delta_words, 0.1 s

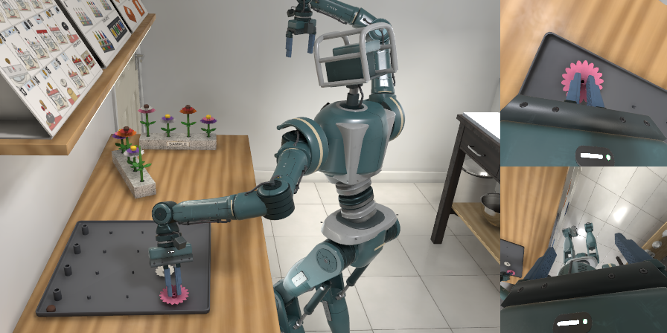R 208 415 1832, 0 100 0, 75 0 66, 110. L -167 868 981, 14 87 -48, -96 0 -29, 12. Base. Camera 899, 2 45 89, 100 -4 0

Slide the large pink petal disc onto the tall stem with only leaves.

R right 0 L left 2 up 16 away 4 cw 1 close 12 B500500500
